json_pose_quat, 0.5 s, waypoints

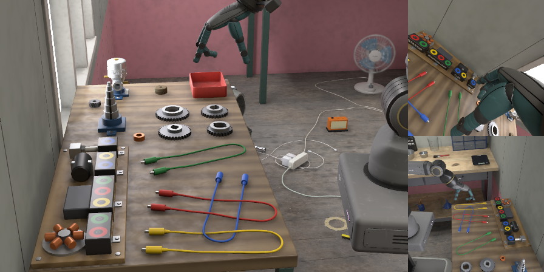R 444 27 275, 0 0 -100, 100 0 0, 69, tips 13 -10 103, 15 89 104, 4 54 94. Camera 371 1163 645, 9 -90 -43, -100 -9 0
{"arm": {"position": [0.444, 0.027, 0.275], "rotation": [0.001, 0.707, 0.707, 0.000], "gripper": 0.069, "thumb": [0.013, -0.010, 0.103], "index": [0.015, 0.089, 0.104], "middle": [0.004, 0.054, 0.094]}}

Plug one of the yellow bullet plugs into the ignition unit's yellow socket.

{"arm": {"position": [0.443, 0.027, 0.275], "gripper": 0.061, "index": [0.014, 0.089, 0.104], "middle": [0.005, 0.037, 0.063]}}
